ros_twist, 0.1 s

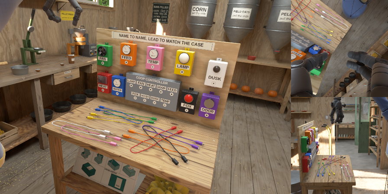R 629 181 503, 9 4 -99, -62 78 -3, 53, tips 0 -45 173, 15 30 161, -15 30 161. Base. Camera -7 -684 542, 80 48 -37, 54 -84 8

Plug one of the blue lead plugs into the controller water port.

twist: {linear: {x: 0.052, y: -0.031, z: -0.169}, angular: {x: -0.01, y: -0.06, z: 0.43}}
gripper: {position: 0.034}
thumb: {thumb_x: 0.000, thumb_y: 0.041, thumb_z: -0.029}
index: {index_x: 0.000, index_y: 0.000, index_z: 0.000}
middle: {middle_x: 0.000, middle_y: 0.000, middle_z: 0.000}
cmd_vel: {linear: {x: 0.000, y: 0.000}, angular: {z: 0.00}}
